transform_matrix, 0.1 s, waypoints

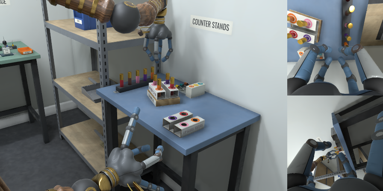R 602 60 819, 65 76 0, -70 60 -37, 40, tips 0 -30 179, 146 0 158, 0 30 179, -146 0 157. L 631 673 958, 0 0 -100, -98 17 0, 36, tips 0 27 179, 28 0 179, 0 -28 179, -28 0 178. Base. Camera 591 -729 1366, -2 91 -40, 100 3 0
right matrix: 0.287 -0.704 0.650 0.602 -0.240 0.604 0.760 0.060 -0.927 -0.374 0.005 0.819; gripper: 0.040; thumb: 0.000 -0.030 0.179; index: 0.146 0.000 0.158; middle: 0.000 0.030 0.179; ring: -0.146 0.000 0.157
left matrix: -0.174 -0.985 0.004 0.631 -0.985 0.174 0.002 0.673 -0.003 -0.003 -1.000 0.958; gripper: 0.036; thumb: 0.000 0.027 0.179; index: 0.028 0.000 0.179; middle: 0.000 -0.028 0.179; ring: -0.028 0.000 0.178
base: 0.000 0.000 0.000

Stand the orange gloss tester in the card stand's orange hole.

right matrix: 0.280 -0.707 0.649 0.602 -0.240 0.603 0.761 0.059 -0.930 -0.369 -0.001 0.819; thumb: 0.000 -0.029 0.179; index: 0.145 0.000 0.158; middle: 0.000 0.029 0.178; ring: -0.146 0.000 0.158
left matrix: -0.126 -0.992 0.003 0.617 -0.992 0.126 0.000 0.706 -0.001 -0.003 -1.000 0.942; thumb: 0.000 0.028 0.179; index: 0.027 0.000 0.179; ring: -0.028 0.000 0.179
